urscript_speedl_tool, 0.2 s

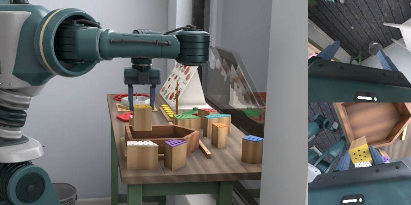R -35 305 1441, -1 100 0, 99 1 13, 54. L -538 200 1912, 0 100 0, -71 0 70, 110. Base. Camera 1305, 0 20 98, 100 -1 0

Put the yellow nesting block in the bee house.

speedl(in_tool([-0.002, 0.000, 0.042, 0.00, 0.00, 0.00]), a=5) # right
rq_move(167) # right
speedl(in_tool([0.000, 0.000, 0.000, 0.00, 0.00, 0.00]), a=5) # left
rq_move(0) # left
set_base([0.000, 0.000, 0.00])
